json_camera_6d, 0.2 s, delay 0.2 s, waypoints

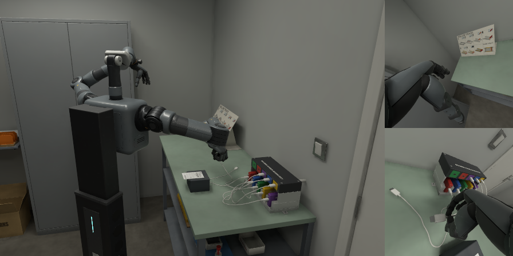R 160 198 1658, -2 92 38, 86 21 -47, 0, tips 16 39 107, 24 51 109, 6 45 64, -14 43 57. L -331 -293 1857, -1 95 30, -47 26 -84, 96, tips 17 13 122, 29 -106 123, 6 -107 125, -18 -107 121. Base. Camera 1668, 1 -95 -30
{"right": {"position": [0.160, 0.198, 1.658], "rotation": [0.515, -0.318, 0.796, 0.857, 0.211, -0.470], "gripper": 0.000, "thumb": [0.016, 0.039, 0.107], "index": [0.024, 0.051, 0.109], "middle": [0.006, 0.045, 0.064], "ring": [-0.014, 0.043, 0.057]}, "left": {"position": [-0.331, -0.293, 1.857], "rotation": [0.881, 0.151, -0.449, -0.474, 0.260, -0.841], "gripper": 0.096, "thumb": [0.017, 0.013, 0.122], "index": [0.029, -0.106, 0.123], "middle": [0.006, -0.107, 0.125], "ring": [-0.018, -0.107, 0.121]}, "base": [0.000, 0.000, 0.000]}

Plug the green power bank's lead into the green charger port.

{"right": {"position": [0.191, 0.198, 1.627], "rotation": [0.834, -0.223, 0.504, 0.550, 0.295, -0.781], "gripper": 0.000, "thumb": [0.020, 0.054, 0.099], "index": [0.023, 0.038, 0.100], "middle": [0.006, 0.045, 0.064], "ring": [-0.014, 0.043, 0.056]}, "left": {"position": [-0.331, -0.294, 1.858], "rotation": [0.881, 0.151, -0.449, -0.474, 0.259, -0.842], "gripper": 0.096, "thumb": [0.017, 0.013, 0.122], "index": [0.029, -0.106, 0.123], "middle": [0.006, -0.107, 0.125], "ring": [-0.018, -0.107, 0.121]}, "base": [0.000, 0.000, 0.001]}
